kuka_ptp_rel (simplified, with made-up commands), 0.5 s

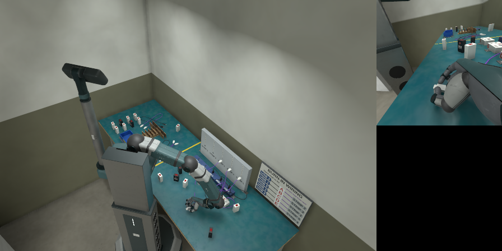R joints 95 95 57 88 -117, -8 -333 22, -48 59 -64, 77 63 0, 4, tips 18 35 106, 18 61 107, 7 45 63. Torso joints 819. Base. Camera -991 -551 1617, 74 17 -65, 23 -97 1

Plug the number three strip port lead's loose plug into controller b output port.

PTP_REL {A1 -0.01, A2 4.62, A3 -5.91, A4 1.30, A5 0.00}
GRIP(0.0)
SET_thumb({thumb_x -1.3, thumb_y -6.2, thumb_z 2.9})
SET_index({index_x -1.5, index_y 5.1, index_z 3.1})
